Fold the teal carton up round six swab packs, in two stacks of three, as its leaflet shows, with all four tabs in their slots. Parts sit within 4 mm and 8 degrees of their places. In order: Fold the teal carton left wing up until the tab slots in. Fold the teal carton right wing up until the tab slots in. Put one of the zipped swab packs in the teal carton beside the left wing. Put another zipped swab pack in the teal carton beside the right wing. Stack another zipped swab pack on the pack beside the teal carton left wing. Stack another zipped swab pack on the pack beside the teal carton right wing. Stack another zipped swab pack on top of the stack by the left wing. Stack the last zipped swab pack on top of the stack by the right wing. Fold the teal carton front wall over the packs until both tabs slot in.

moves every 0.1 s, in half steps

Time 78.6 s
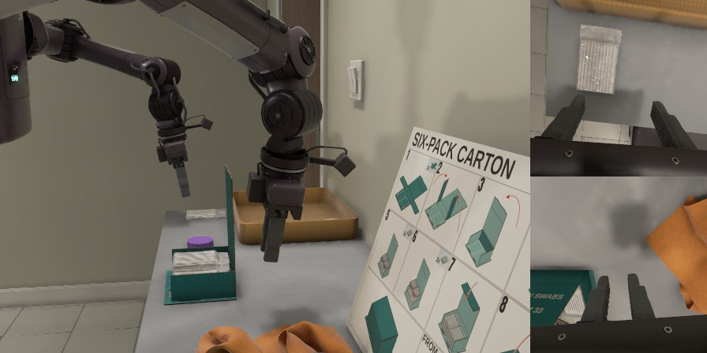C511 R499570449484598515513517402021e460472392 L451576587517598502515500401076e372483610

L498498547
L498498522
L499498504
hold
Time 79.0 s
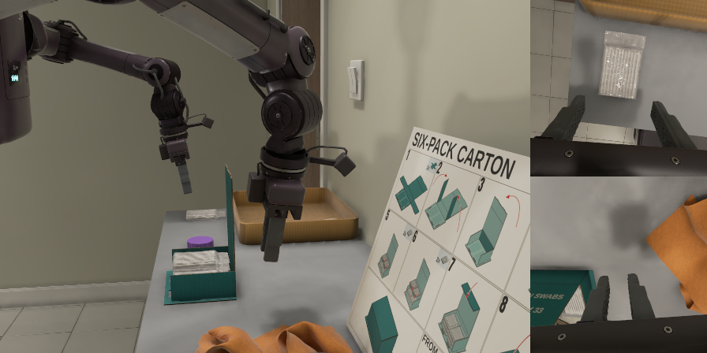C511 R499570449484598515513517402021e460472392 L451576596518598503516500401076e370483610

hold
L499498498
hold
L499498496
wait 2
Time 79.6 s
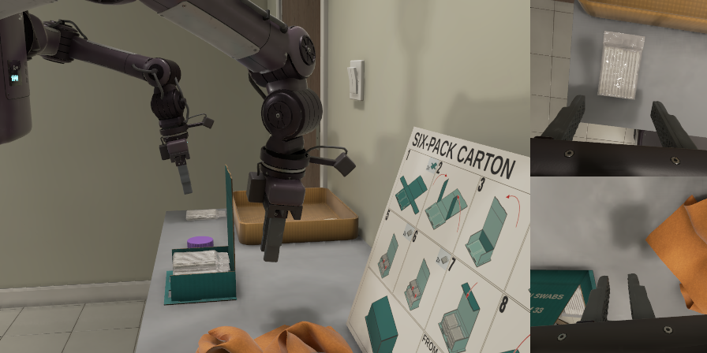C511 R500570449484598515513517402021e460472392 L451576596518598503516500401076e370483610

hold
L496520499500504500500
L494544500500508500500
L494556500499506502500
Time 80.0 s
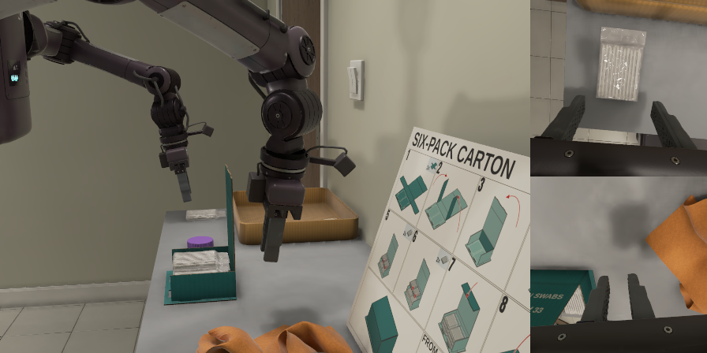C511 R499570449484598515513517402021e460472392 L450581596517598502513500401076e371484610

L494556500500504500500
L496550499
L496540499
L498520499
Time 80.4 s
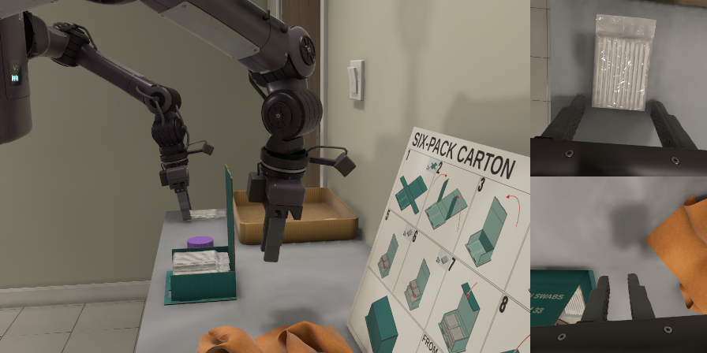C511 R500570449484598515513517402021e460472392 L450593596517599502511500401076e376485610

hold
L497498497
L497498497500500500475
hold
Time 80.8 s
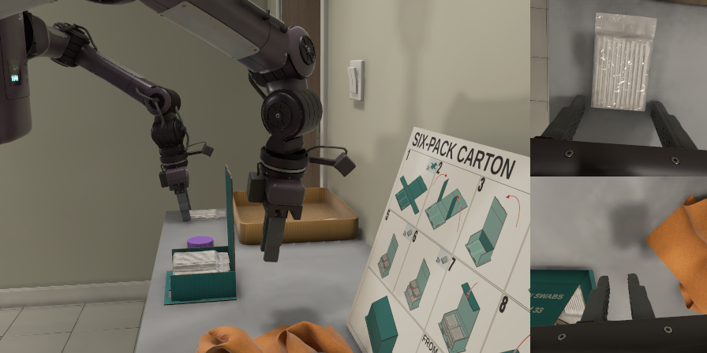C511 R499570449484598515513517402021e460472392 L450594596517598502511500401076e376485610

hold
hold
hold
hold
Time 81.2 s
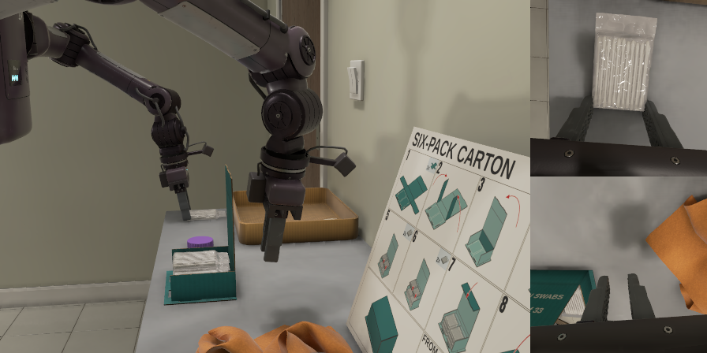C511 R500570449484598515513517402021e460472392 L450594596517599502511500401056e376485610

hold
hold
L499474498
L499446498
L499426489
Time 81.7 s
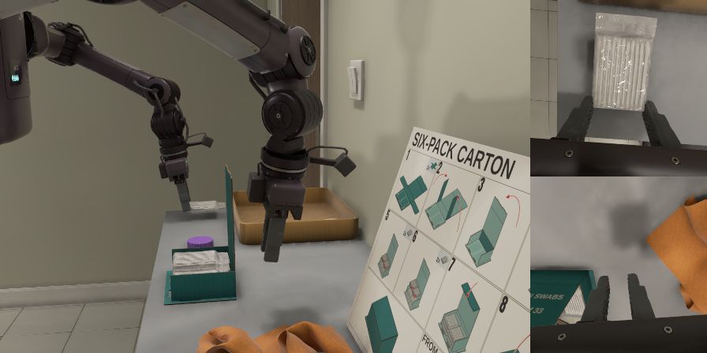C511 R500570449484598515513517402021e460472392 L450586596517598502511500401056e373485610

L498418477
L500432446
L502456416
L503478397
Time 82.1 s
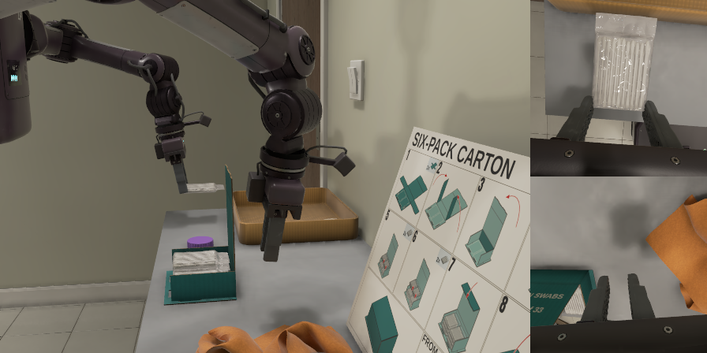C511 R499570449484598515513517402021e460472392 L450573582518598502511500401056e372483610

L503492391
L501496390e579486490
L501496390498498499500e589486485
L501496390e600486475
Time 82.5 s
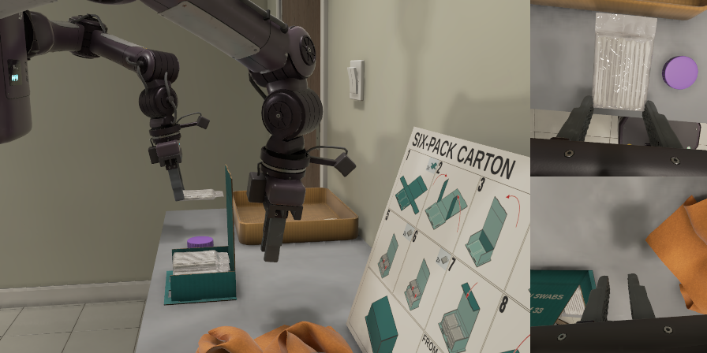C511 R500570449484598515513517402021e460472392 L451573558517598502512500401056e389481608

L500498392
L501496390500500500500
L501496390
L500498392
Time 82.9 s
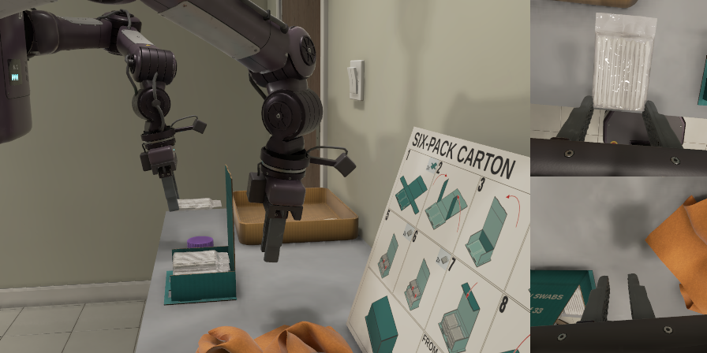C511 R500570449484598515513517402021e460472392 L452572537517599502512500401056e412479599

L502496393e601490420
L501496390e596474406
L500496392e584476398
L500496392498498499500e572472389
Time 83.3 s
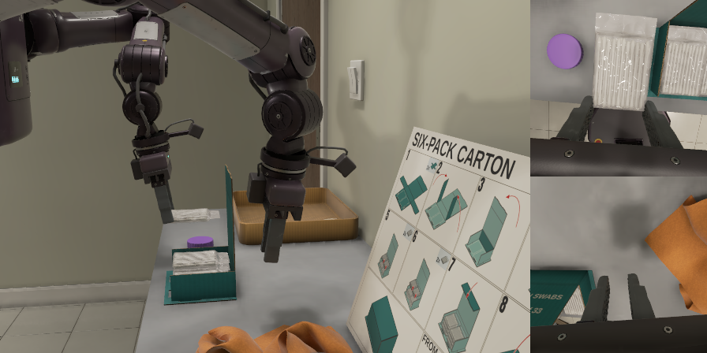C511 R500571449484598515513517402021e459472392 L452572510517599502512500401056e434475578

L500496392e560482388
L500498394500500500500
L500500394e536498392
L502508401e524490395
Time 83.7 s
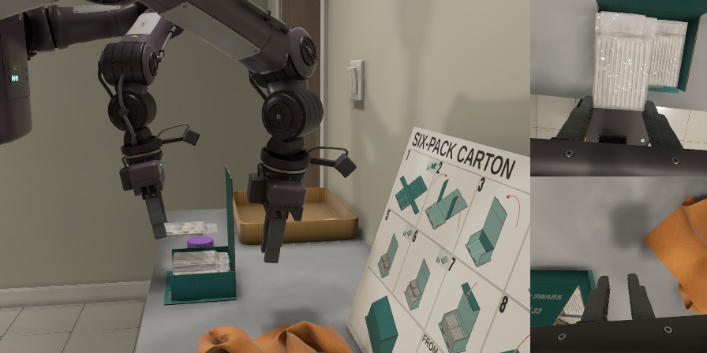C511 R500571449484598515513517402021e459472392 L453572485517599502513500401056e445473553

L505518412e516504405
L505526435
L503526459
L503516482
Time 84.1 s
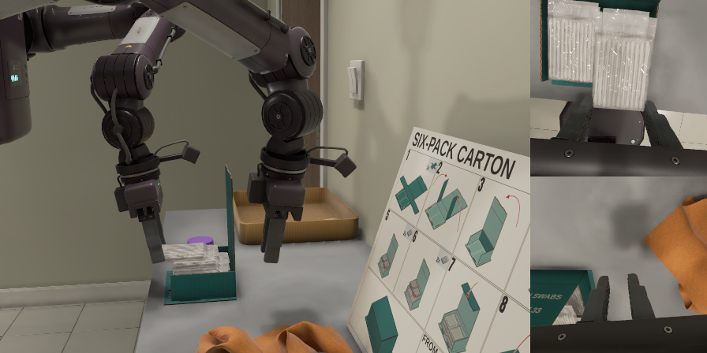C511 R500570449484598515513517402021e460472392 L455578472517599502513500401056e447475536

hold
hold
hold
hold
hold
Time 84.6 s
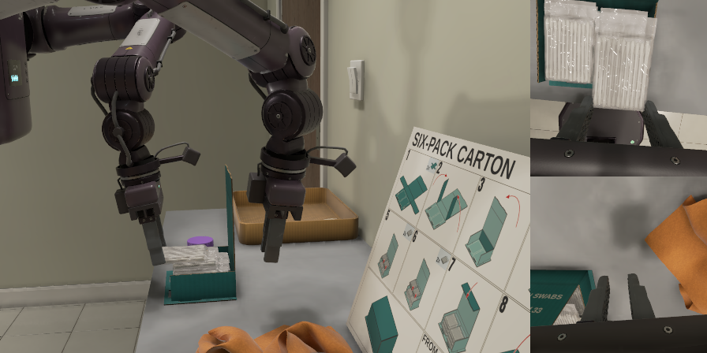C511 R500570449484598515513517402021e460472392 L455578472517599502513500401056e447476536

hold
L496498505
hold
hold
hold
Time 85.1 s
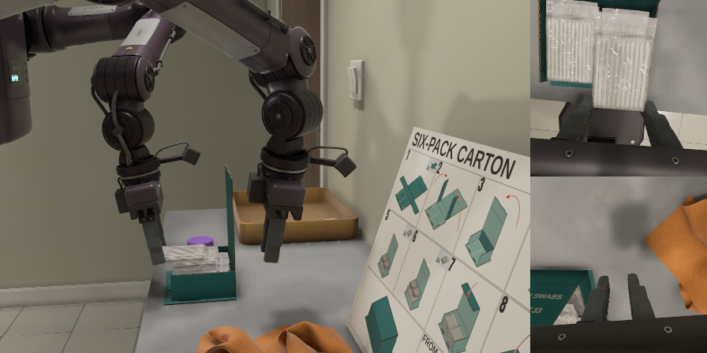C511 R500570449484598515513517402021e460472392 L455578473517599502513500401056e447476536

L500520500
L503538503
L501536502
L499528502500498500510
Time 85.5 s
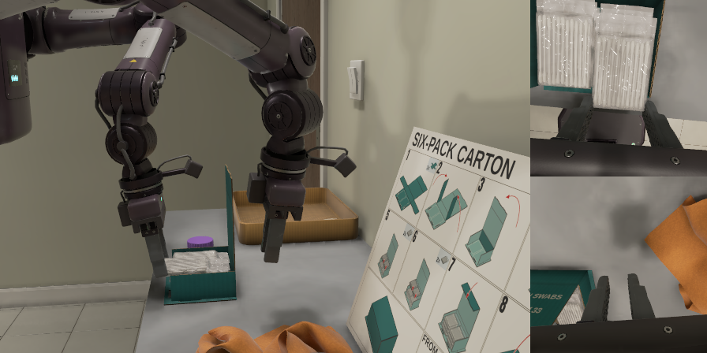C511 R500570449484598515513517402021e460472392 L455584473517599502513500401056e448480535

L499514502501498498508
L498504501
hold
hold
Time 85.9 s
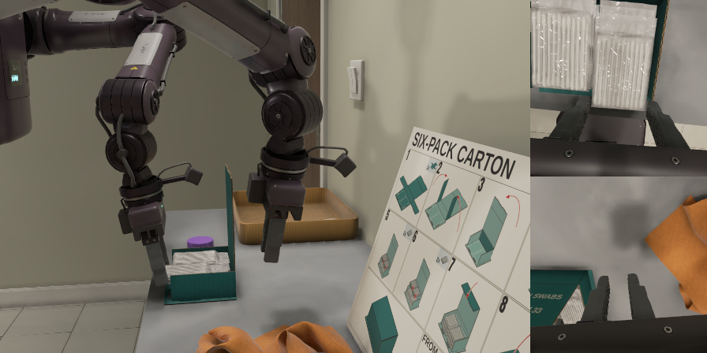C511 R500570449484598515513517402021e460472392 L456586473517598503514500401065e448481534

L498498501
L496498501
L482498499
L469498500
